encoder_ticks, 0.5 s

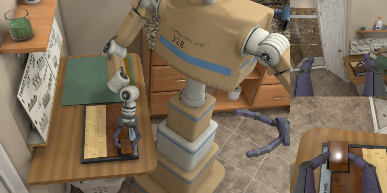R joints 36 18 -62 88 -41 -51 148, 428 -57 55, 43 30 -85, 73 -68 13, 43, tips 0 -30 146, 0 30 146. L joints -3 51 53 114 -75 32 155, 371 378 467, 65 -76 -7, -76 -65 2, 126, tips 0 75 146, 0 -74 147. Torso joints 653. Base. Camera 952 498 1119, -54 -46 -71, -66 75 1
2460,2258,1341,3051,1580,1462,3732,43,0,-30,146,0,30,146,2011,2633,2654,3340,1195,2413,3813,126,0,75,146,0,-74,147,653,0,0,2048

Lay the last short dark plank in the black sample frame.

2450,2278,1320,3044,1634,1484,3695,29,0,-5,137,0,-5,132,2011,2633,2654,3340,1195,2413,3813,126,0,75,146,0,-74,147,653,0,0,2048
